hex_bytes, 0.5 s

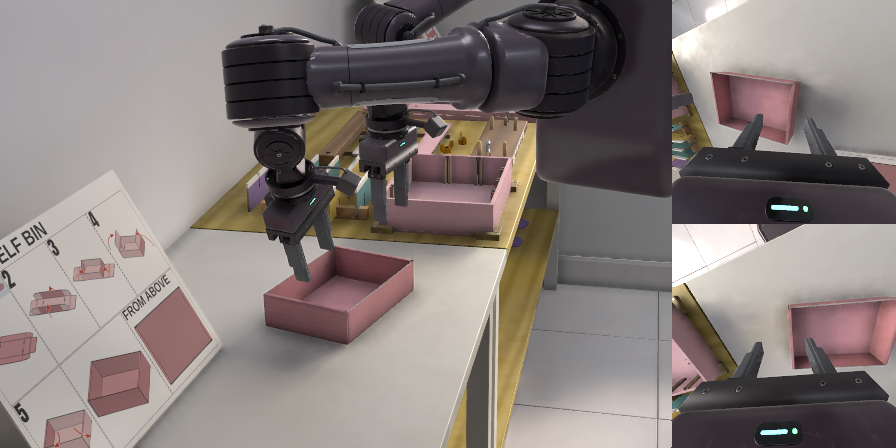R 65 614 1671, 2 100 3, -50 4 -86, 60. L -54 613 1470, 17 94 30, -48 34 -81, 60. Base. Camera 750, -1 36 93, 100 4 0

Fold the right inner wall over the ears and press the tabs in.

done
